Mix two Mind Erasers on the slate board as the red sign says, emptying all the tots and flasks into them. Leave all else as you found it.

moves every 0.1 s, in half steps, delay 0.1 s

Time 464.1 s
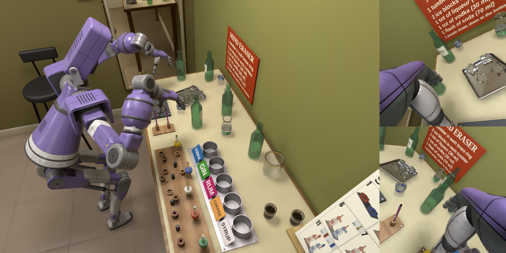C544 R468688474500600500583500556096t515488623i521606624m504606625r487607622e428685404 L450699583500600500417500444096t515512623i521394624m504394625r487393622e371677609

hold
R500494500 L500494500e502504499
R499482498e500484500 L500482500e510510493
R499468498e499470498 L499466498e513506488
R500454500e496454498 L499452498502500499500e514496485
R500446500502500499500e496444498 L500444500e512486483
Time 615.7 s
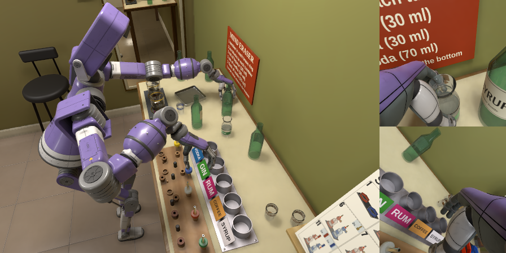C544 R499691397503590457600501507064t515507624i521587625m504586625r487587621e427657357 L545729548511592462404500472050t515490625i524425626m506426626r490460566e442683550

Li500502500m500501500
Lt501485498i499506498m500507498r500500499
Lt502472495i498512497m499513496r500500497
Lt503465492i498516496m499516494
Li498517496r500500497
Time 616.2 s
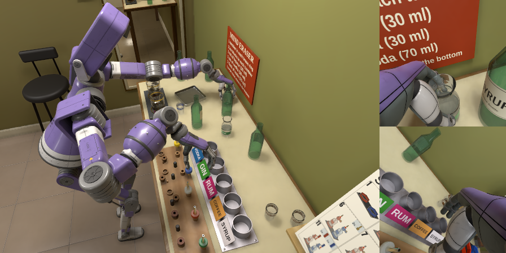C544 R499691397503590457600501507064t515507624i521587625m504586625r487587621e427657357 L545729549511592462404500472045t515488624i523427625m506428625r490460564e442683550

Lt502466492i498519495m500517494r500500497
hold
Lr500500497
hold
Lt502472495i499515497m500514496r500499497
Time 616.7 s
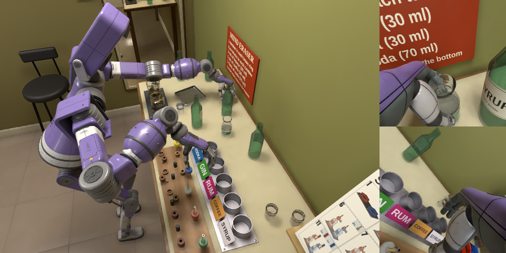C544 R499691397503590457600501507064t515507624i521587625m504586625r487587621e427657357 L545729548511592462404500472045t515488624i523428625m506429625r490459559e442683550

Lt502475496i499514498m500512497
Li499514497r500499498
Lr500499499
hold
hold
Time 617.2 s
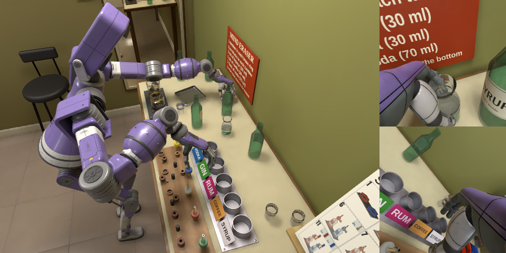C544 R499691397503590457600501507064t515507624i521587625m504586625r487587621e427657357 L545729548511592462404500472045t514488625i524428626m507429625r490458556e442683550

hold
hold
L500490500
L500478500502502499500
L494458502504508495500
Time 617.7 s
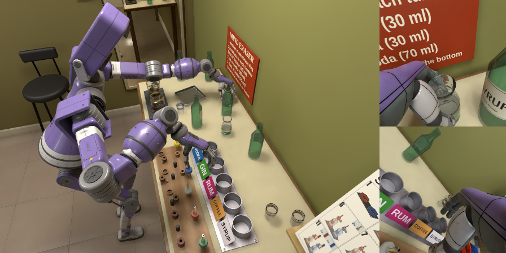C544 R499691397502590457600501507064t515507624i521587625m504586625r487587621e427657357 L545728548511592462404500472045t514489625i524428626m507429625r490458556e442683551

L486444505508516491500
L472434513510524487500t503472495m499513496r500499499e469510553
L458434517514528485500t504469494i498515496m499514495e461512564
L441442524516530485500t504466492i497517495m499516494
L429448528516530485500t504464491
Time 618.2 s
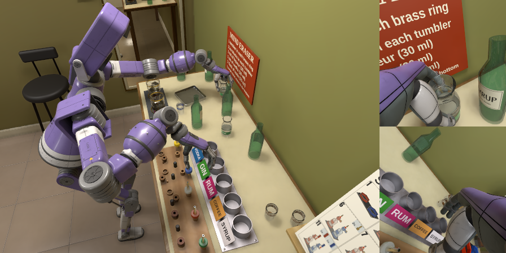C544 R499691397502591458600501507064t515507624i521587625m504586625r487587621e427657357 L538713551514594469401512491045t515489625i524428626m506429625r490457555e436685561

L420458530514530485500
L414464532515532484500i498518495
L409472532516532485500
L403478534515530486500
L399484535514530485500
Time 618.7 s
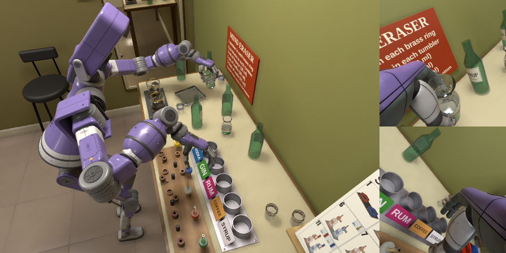C544 R499691397502591458600501507064t515507624i521587625m504586625r487587621e427657357 L516703560521595479405525521044t516488624i523428625m506429625r490457555e418691578

L395488536515532484500
L392492536516532485500t502465492
L392496533516530485500
L395500530515530486500
L397504529515532486500
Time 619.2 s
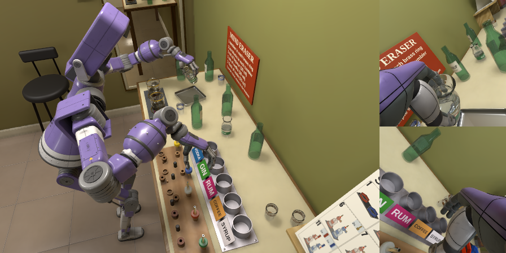C544 R499691397502591458600501507064t515507624i521587625m504586625r487587621e427657357 L489701569530594486419533549044t516488625i523428625m506429625r490457555e392692591

L403510527514532485500
L404514524515530484500
L408520521516530485500
L412528516516530485500t501465491
L427534509515528486500
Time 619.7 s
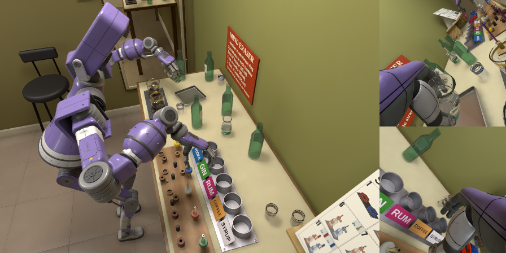C544 R499691397503591458600501507064t515507624i521587625m504586625r487587621e427657357 L465705575540591490441534573044t516488625i523428625m506429625r490457555e365687595

L442536506512522489500
L464530505507516492500
L480520503505510496500
L491510502
hold
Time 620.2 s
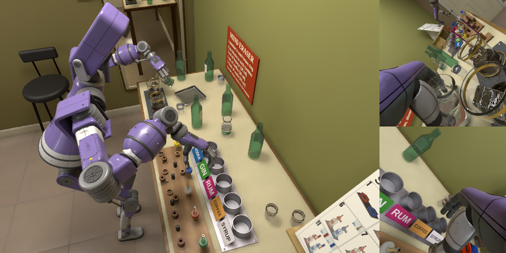C544 R499691397502590458600501507064t515507624i521587625m504586625r487587621e427657357 L454712576545589490456532584044t515488624i523428625m506429625r490457555e355694590

hold
hold
hold
hold
hold
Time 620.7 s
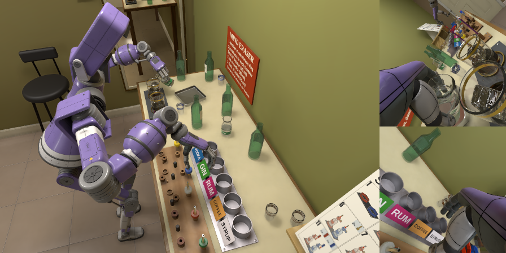C544 R499691397503590457600501507064t515507624i521587625m504586625r487587621e427657357 L454712576545589490456531584044t515488624i523428625m506429625r490457555e355694590

hold
hold
hold
hold
hold
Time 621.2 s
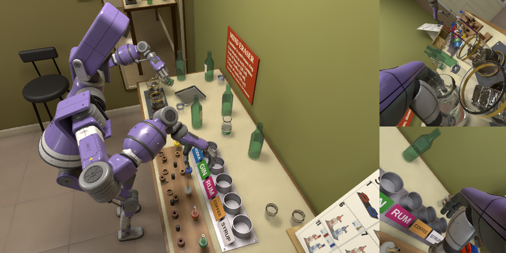C544 R499691397503590457600501507064t515507624i521587625m504586625r487587621e427657357 L454712576545589490456531584044t515488624i523428625m506429625r490457555e355694590

hold
hold
hold
L499498498501500494500
L499498498503500488500
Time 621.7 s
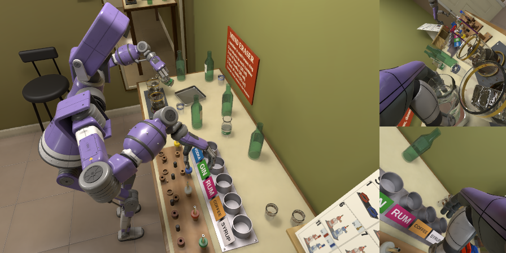C544 R499691397503590457600501507064t515507624i521587625m504586625r487587621e427657357 L454712576545589491456531584044t515488624i523428625m506429625r490457555e355694590

L499498498504500479500t501465492
L497498500506500471500
L497498500507500465500
L498498501505498464500
L498496501505500469500
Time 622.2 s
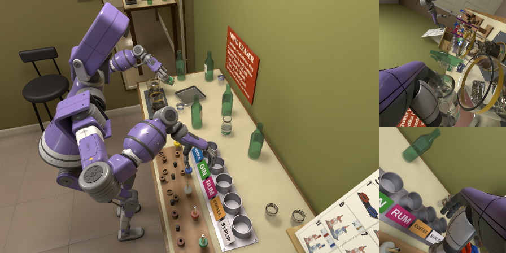C544 R499691397503590457600501507064t515507624i521587625m504586625r487587621e427657357 L454711576565576494464537586044t514488624i524428625m506429625r490457555e351704583

L497496500505500476500t504462490i498521494m500519493
L497496500506500481500
L497496500504500482500
L497494500503500480500e493518478
L498494497503500480500
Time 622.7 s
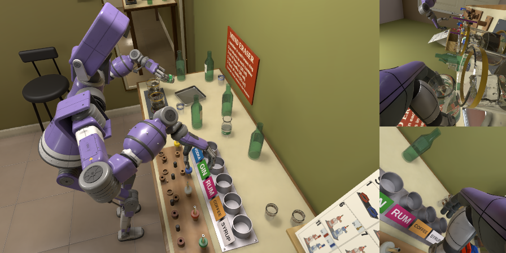C544 R499691397503590457600501507064t515507624i521587625m504586625r487587621e427657357 L454709576580561497472541587044t515488624i524429625m507430625r490457555e349713574

L496496498504500482500
L496496498504500482500
L497494500504500482500
L497492500504500482500
L494492499503500480500
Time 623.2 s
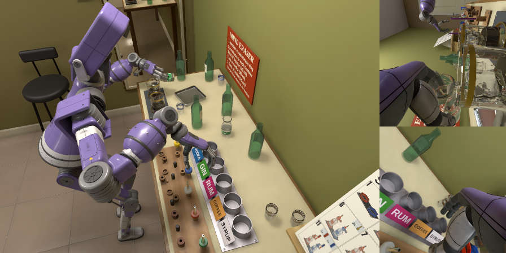C544 R499691397502590457600501507064t515507624i521587625m504586625r487587621e427657357 L454708576589546499479542589044t515488624i524429625m507430625r490457555e348718568

L494492499503500480500
L494494499502500483500
L496494498502500483500
L496492498504500482500
L494492499503500480500
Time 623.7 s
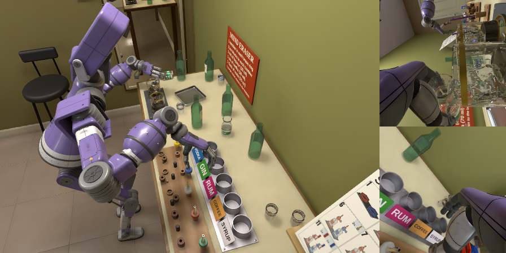C544 R499691397503590457600501507064t515507624i521587625m504586625r487587621e427657357 L453705575595531500486542590044t515488624i524429625m507430625r490457555e349723561

L494494499503500480500
L494496499504500482500
L494494499504500482500
L494494499504500482500
L494494499503500480500
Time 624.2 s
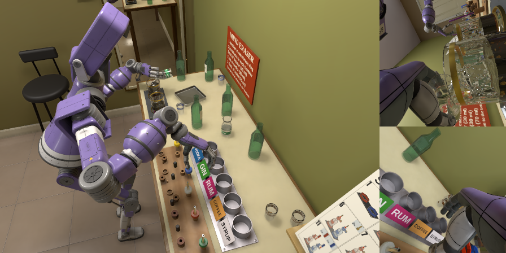C544 R499691397503590457600501507064t515507624i521587625m504586625r487587621e427657357 L451703575599514501493541591044t515488624i524429625m507430625r490457555e351727555

L493494498503500480500
L493496498502500483500
L494498499504500485500
L496498501503500488500
L497498500
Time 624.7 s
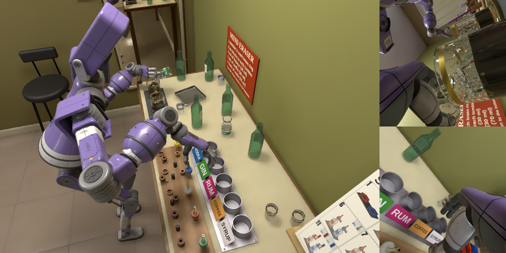C544 R499691397503590457600501507064t515507624i521587625m504586625r487587621e427657357 L450701575600499501500539592044t515488624i524429625m507430625r490457555e354730549

L499498498500500497500
hold
hold
hold
hold
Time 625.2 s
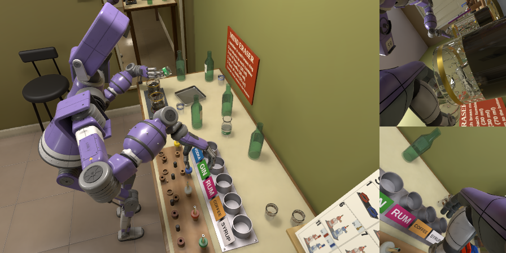C544 R499691397503590457600501507064t515507624i521587625m504586625r487587621e427657357 L449701575600496501500539592044t515488624i524429625m507430625r490457555e355731548

hold
hold
hold
hold
hold
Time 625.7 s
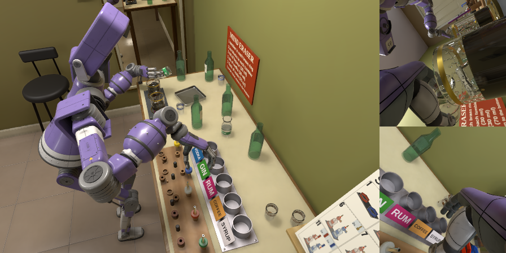C544 R499691397503590457600501507064t515507624i521587625m504586625r487587621e427657357 L449701575600496501500539592044t515488624i524429625m507430625r490457555e355731548

hold
hold
hold
hold
hold
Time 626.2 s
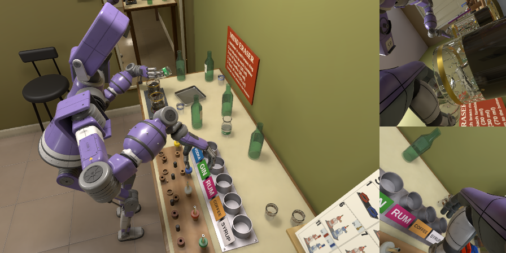C544 R499691397503590457600501507064t515507624i521587625m504586625r487587621e427657357 L449701575600497501500539592044t515488624i524429625m507430625r490457555e355731548

L501498502500500503500
L503498500499500508500
L506498501498502517500
L508498501495502524500e481482534
L510498503494500529500
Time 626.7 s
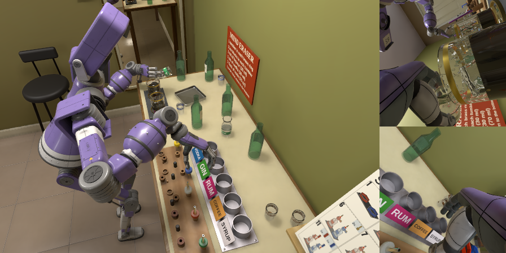C544 R499691397503590457600501507064t515507624i521587625m504586625r487587621e427657357 L450701575600505500498540592044t515488624i524429625m507430625r490457555e354730551

L511500502493500535500
L511500502493500538500
L511500502493500538500
L511490502491498534500
L517478502487492530500
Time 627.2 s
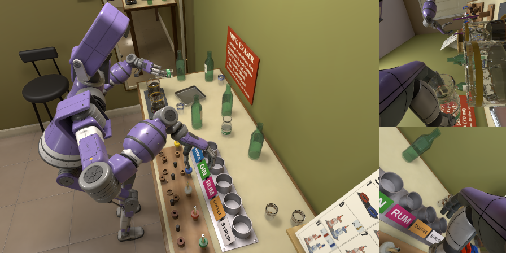C544 R499691397503590457600501507064t515507624i521587625m504586625r487587621e427657357 L453702576593536499484543589044t515488624i524429625m507430625r490457555e349722563

L528468501481486524500
L543462501478482524500e511456554
L553464501477480522500e519450558
L557468500477480522500
L562474499476480521500
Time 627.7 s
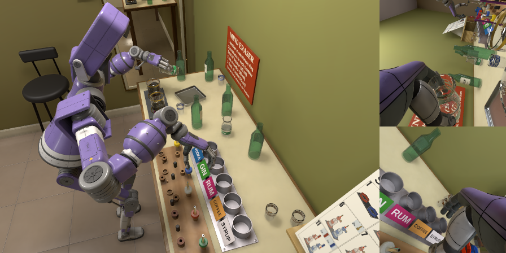C544 R499691397503590457600501507064t515507624i521587625m504586625r487587621e427657357 L463695576582557503461551577044t515488624i524429625m507430625r490457555e351711577

L566478498476480521500
L568482497477480522500
L569486496477478522500
L572490496477478522500
L575492494476478521500
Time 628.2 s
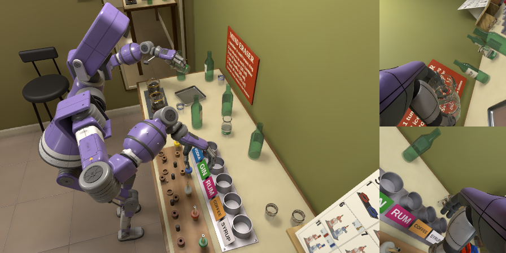C544 R499691397503590457600501507064t515507624i521587625m504586625r487587621e428657357 L480691575568574503438555556044t515488624i524429625m507430625r490457555e362694592

L580494493476480521500
L585500487475480524500
L590504483475480524500
L590508478477478522500
L594512472477478522500
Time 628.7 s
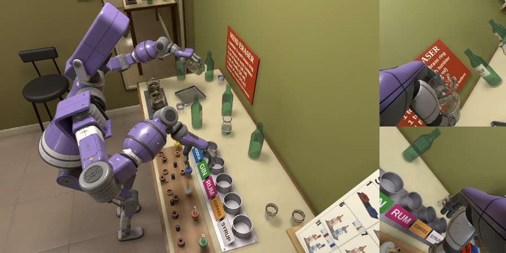C544 R499691397503590457600501507064t515507624i521587625m504586625r487587621e428657357 L501692572551586496419550531044t515488624i524429625m507430625r490457555e387692592

L595518470477480522500
L595526467477480522500
L591534462477480522500
L589540456477480522500
L585546454478480524500
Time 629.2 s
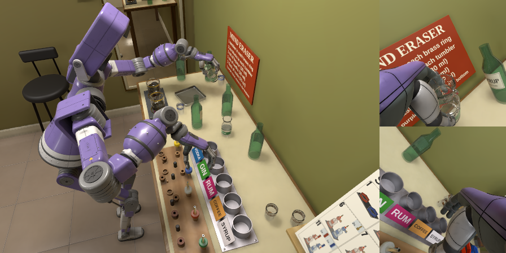C544 R499691397503590457600501507064t515507624i521587625m504586625r487587621e428657357 L524698564534593484406535505044t515488624i524429625m507430625r490457555e415693579

L577554453478480524500
L570560450477480522500
L558568454477480522500
L548574457477480522500
L533578468478480521500
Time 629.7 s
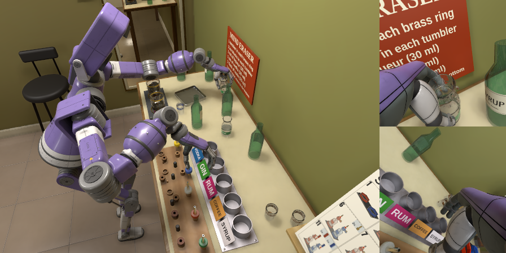C544 R499691397503590457600501507064t515507624i521587625m504586625r487587621e428657357 L541714552518593469403513482044t515488624i524429625m507430625r490457555e434688562

L519574478483484518500
L509554488490492510500
L502532493t502470494i498516496m499515495
L500518497t501490499i499505499m500505499
L499512498t500501500i500499500m500499500
